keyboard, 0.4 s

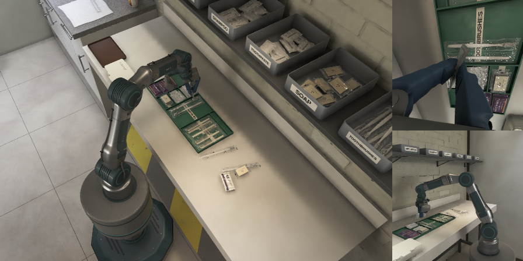R -20 1337 1208, 19 98 4, -96 19 -22, 1. Base. Camera 1422, 0 81 58, 100 0 0

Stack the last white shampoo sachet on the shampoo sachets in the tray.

> a11 f16 w69 i2 q17 l5 x1
